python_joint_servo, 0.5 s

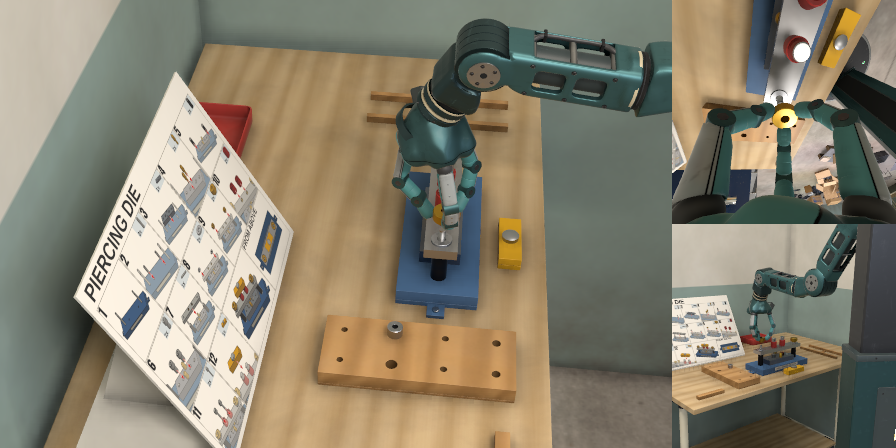R joints -36 25 72 -9 -68 -163, 466 266 943, -16 -6 -99, -93 -33 17, 26, tips 0 -21 151, 20 11 152, -18 10 151. Torso joints 845. Base. Camera -131 1168 1849, 49 -57 -66, -75 -66 0
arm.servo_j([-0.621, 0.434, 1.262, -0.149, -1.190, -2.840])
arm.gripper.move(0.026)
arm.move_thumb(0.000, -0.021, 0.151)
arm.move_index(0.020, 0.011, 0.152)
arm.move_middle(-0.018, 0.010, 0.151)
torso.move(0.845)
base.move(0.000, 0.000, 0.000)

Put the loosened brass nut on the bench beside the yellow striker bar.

arm.servo_j([-0.695, 0.310, 1.459, -0.476, -1.299, -2.263])
arm.gripper.move(0.011)
arm.move_thumb(0.000, -0.009, 0.146)
arm.move_index(0.001, 0.000, 0.142)
arm.move_middle(-0.002, 0.001, 0.142)
